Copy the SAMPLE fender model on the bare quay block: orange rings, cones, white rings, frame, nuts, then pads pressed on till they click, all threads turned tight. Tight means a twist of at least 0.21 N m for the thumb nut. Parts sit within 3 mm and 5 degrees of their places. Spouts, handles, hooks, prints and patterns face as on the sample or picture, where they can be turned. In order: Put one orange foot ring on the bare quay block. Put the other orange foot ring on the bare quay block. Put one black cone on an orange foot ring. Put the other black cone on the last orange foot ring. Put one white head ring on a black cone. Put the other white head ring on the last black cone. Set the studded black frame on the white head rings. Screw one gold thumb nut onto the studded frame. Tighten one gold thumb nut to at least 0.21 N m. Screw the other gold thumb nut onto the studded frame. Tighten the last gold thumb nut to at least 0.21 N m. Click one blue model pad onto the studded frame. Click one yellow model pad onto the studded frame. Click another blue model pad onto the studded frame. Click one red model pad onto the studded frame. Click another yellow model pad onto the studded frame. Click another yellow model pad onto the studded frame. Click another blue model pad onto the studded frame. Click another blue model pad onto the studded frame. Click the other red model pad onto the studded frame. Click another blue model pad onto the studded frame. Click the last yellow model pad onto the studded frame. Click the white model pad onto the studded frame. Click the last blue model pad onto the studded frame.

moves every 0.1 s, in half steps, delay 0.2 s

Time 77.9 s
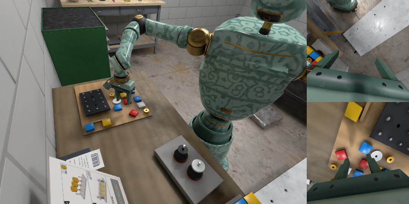C541 R466642412501600500408501540051e487565477 L652595287500600500592500460110e707566327

R472508531
R486504515
hold
hold
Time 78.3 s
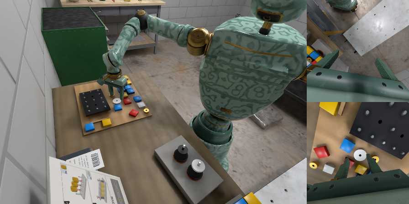C541 R459644419500600500408500538051e488562479 L652595287500600500592500460110e707566327

R502496502500532500500
R502494502500564500500e502502504
R502494502500574500500
R502496502500574498500
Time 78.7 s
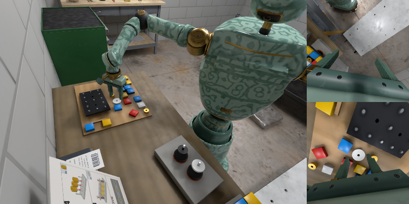C541 R459644420500600500415500552051e489562480 L652595287500600500592500460110e707566327

R502498502500572498500
R500498502502572500500
R500498502502570500500
R500498500500570500500
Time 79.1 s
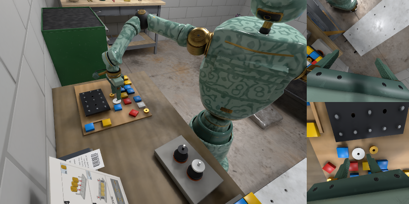C541 R459643420500600500460500592051e489561480 L652595287500600500592500460110e707566327

R502498500500572500500
R502498502500572498503
R500498502500570498500
R500498502500568500500
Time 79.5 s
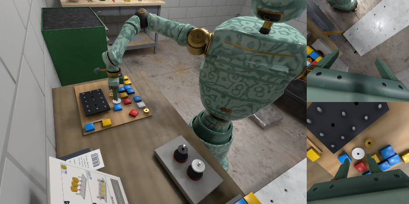C541 R459643420500600500506500600053e489560479 L652595287500600499592500460110e707566327

R502496502500556500500
R502494502500540500500
R502496502500520500500
hold
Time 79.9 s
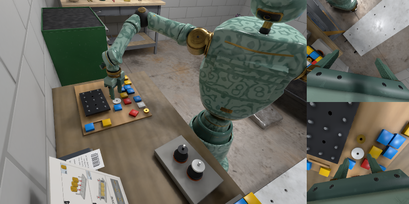C541 R459642420500600500551500586054e489559479 L652595287500600499592500460110e707566327

hold
R500498500500500500500
hold
R500500500
R500502500500498500500
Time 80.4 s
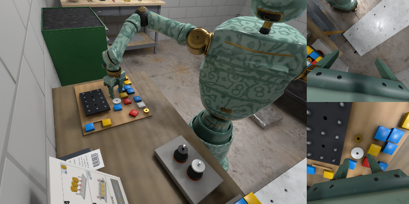C541 R459642420500600500554500584054e489558479 L652595287500600499592500460110e707566327

R500508500500490500500
R498516498500480500500
R498524498500474500500
R500526500500474500500
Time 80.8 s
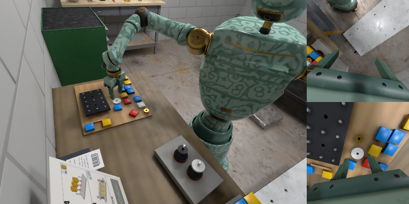C541 R459644420500600500547500588054e488560479 L652595287500600499592500460110e707566327

R500528502500484500500
R500528500500494500500
R502528500
R500522500
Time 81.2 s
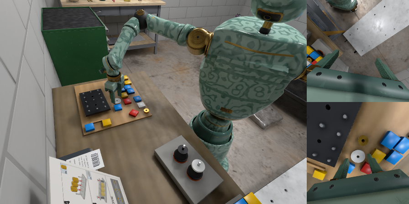C541 R459650420500600500536500593054e487562477 L652595287500600499592500460110e707566327

R500524500
R500524500498500500460
R500524500498500502460
R502524496496500502460
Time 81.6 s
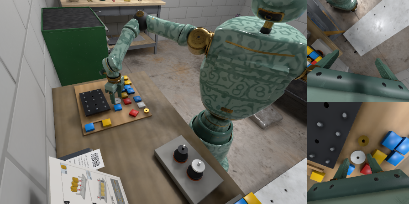C541 R459650420501600502536498593046e487563476 L652595287499600500592500460110e707566327

R502514498496502502482
hold
R502514502
R502514502500500498500
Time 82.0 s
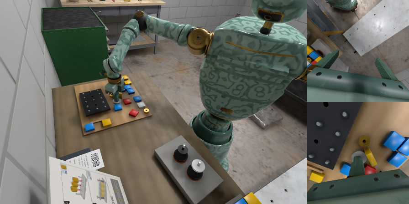C541 R459652420499600500536500593000e487563476 L652595287500600500592500460110e707566327

hold
hold
R502514502500500498540
R502514502500500498540
R502514504500500498540
